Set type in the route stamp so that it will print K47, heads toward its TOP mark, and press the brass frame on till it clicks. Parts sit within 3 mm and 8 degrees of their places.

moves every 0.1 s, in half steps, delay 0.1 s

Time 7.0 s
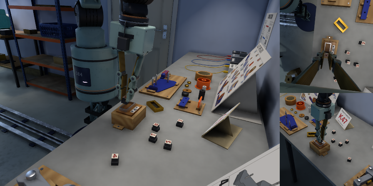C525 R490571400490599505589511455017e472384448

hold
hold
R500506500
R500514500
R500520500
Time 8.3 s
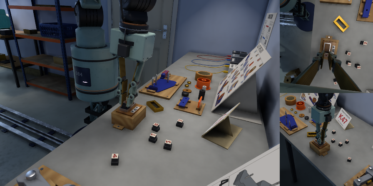C525 R490576400492600504589509455017e474387445

R492510497494500485500
R496508498497500492500
R498504498
hold
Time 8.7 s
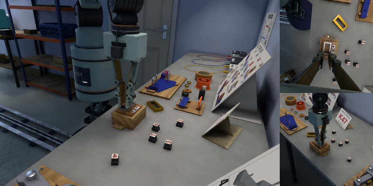C525 R489578400500600500589500455017e469386444

hold
R500500500500500500514
hold
hold
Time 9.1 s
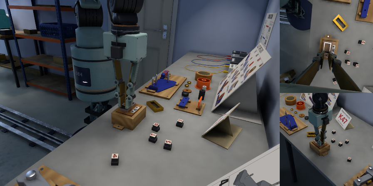C525 R489578400500600500589500455022e469386444

hold
hold
hold
R500488500500488500505
R500476496500472500500
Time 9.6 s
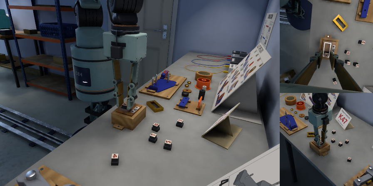C525 R489577400500600500591500458036e469385445

R498472480500452500500
R497482459500436500500
R494492433500426500500
R491498418500422500500
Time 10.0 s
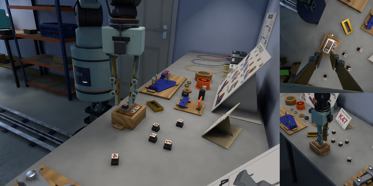C525 R489573392500600500600500498036e466385444

R491504406500422500500
R491508404500424500500
R491512406498424500500
R491516406496424500500
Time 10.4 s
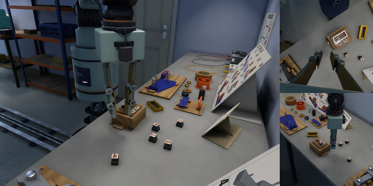C525 R487574373500600502586499551036e464392434

R492522409496424500500
R492526409496424500500
R491532418496424500500
R492536431494424499500
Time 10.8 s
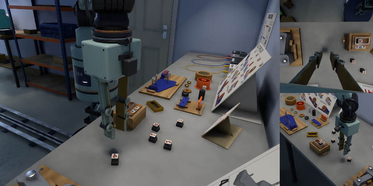C525 R485579355500600503547498588036e462402424

R496538451494426499500
R497534471494432499500
R499524490494452499500
R500514498496474500500
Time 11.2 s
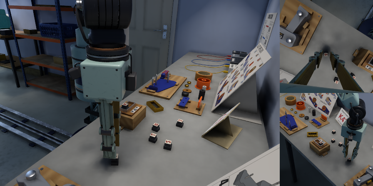C525 R484586348500600501502499600036e463409418

R500506502498490500500
hold
R500500500498500500500
hold
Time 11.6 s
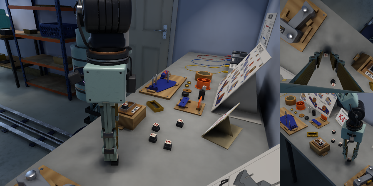C525 R484586348500600501497499600036e463409418

hold
R500510500
R500520500
R502524500
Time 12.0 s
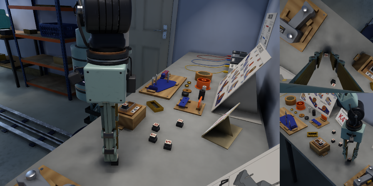C525 R484588348500600500497500600036e463410417

R502520500500502500494
R500512500
hold
R500502502
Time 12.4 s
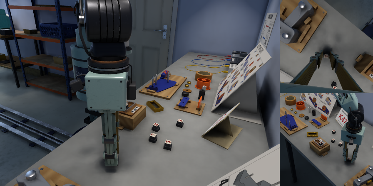C525 R484591348500600500498500600030e464412416

R500500502500500500470
R500502500
hold
hold
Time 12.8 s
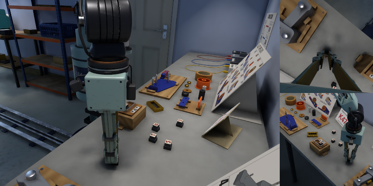C525 R484591348500600500498500600017e463412415

hold
R500500500
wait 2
R500486500500512500500
R501470506500528502500
R503448525500548502500
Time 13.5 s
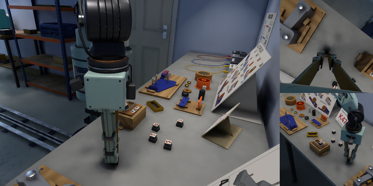C525 R484589348500600500507500600017e463410417

R507440545502564504500
R511442566502572504500
R513450578504574504500
R514460586504572504500
